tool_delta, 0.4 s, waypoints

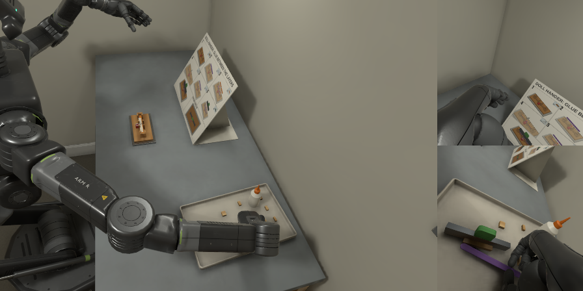R 146 809 416, 0 100 0, -4 0 100, 0, tips 18 35 106, 19 55 108, 7 44 70, -10 40 62, -21 39 55. L -256 488 1114, 74 61 -29, -31 -7 -95, 96, tips 15 12 123, 21 -106 124, 4 -106 125, -13 -107 122, -28 -104 102. Base. Camera 818, 7 71 70, 100 -9 0

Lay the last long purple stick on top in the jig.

R501500485t501507497i501493496m500500496r500500497l500500498 L500500500 B500500500
